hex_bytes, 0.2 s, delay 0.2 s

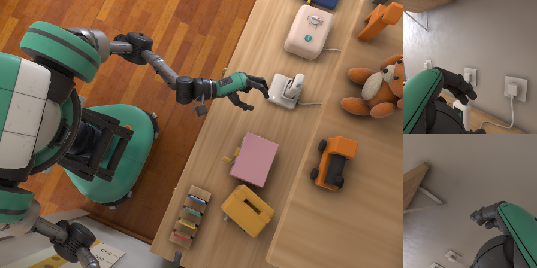R -8 723 -198, 56 -2 83, 83 0 -56, 96, tips 15 -12 123, 21 106 124, 4 106 125, -13 107 122, -28 104 102. L 165 868 247, 75 58 -32, -64 51 -57, 44, tips 15 -17 124, 24 -75 126, 6 -76 125, -10 -40 66, -21 -39 60. Camera 1089, 0 99 16, 100 0 0

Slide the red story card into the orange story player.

8308217FD7CC82B7E10008008008008008008008008008008008008008008008008F993E7A87F57EF9D7C7A8007DF8007FC8257FB8008197FA800800800800800800
